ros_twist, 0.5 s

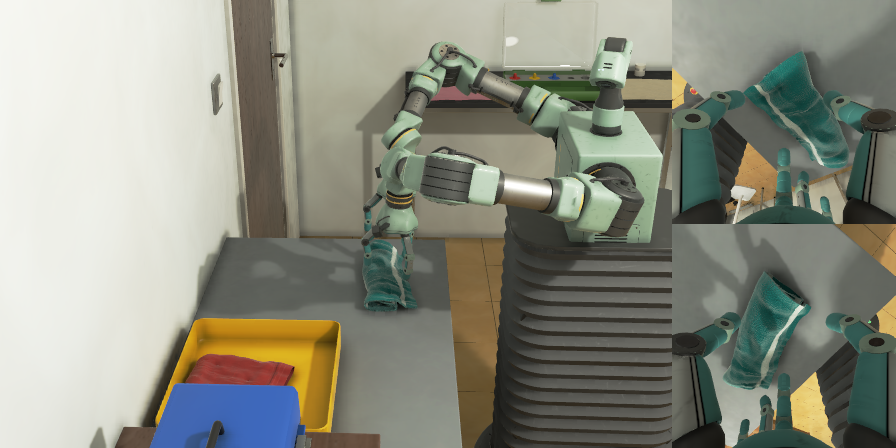R 492 -100 908, 8 0 -100, -100 -2 -8, 105, tips 0 -61 147, 52 30 147, -52 30 147. L 487 71 907, 8 0 -100, 100 2 8, 98, tips 0 57 147, 49 -28 147, -49 -28 146. Base. Camera 445 1838 1891, 9 -89 -45, -100 -8 -2

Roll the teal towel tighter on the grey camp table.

right_twist: {linear: {x: 0.020, y: 0.013, z: -0.045}, angular: {x: -0.01, y: 0.14, z: -0.02}}
right_gripper: {position: 0.111}
right_thumb: {thumb_x: 0.000, thumb_y: 0.000, thumb_z: 0.000}
right_index: {index_x: 0.000, index_y: 0.000, index_z: 0.000}
right_middle: {middle_x: 0.000, middle_y: 0.000, middle_z: 0.000}
left_twist: {linear: {x: 0.019, y: -0.010, z: -0.042}, angular: {x: 0.00, y: 0.14, z: 0.04}}
left_gripper: {position: 0.100}
left_thumb: {thumb_x: 0.000, thumb_y: 0.000, thumb_z: 0.000}
left_index: {index_x: 0.000, index_y: 0.000, index_z: 0.000}
left_middle: {middle_x: 0.000, middle_y: 0.000, middle_z: 0.000}
cmd_vel: {linear: {x: 0.000, y: 0.000}, angular: {z: 0.000}}
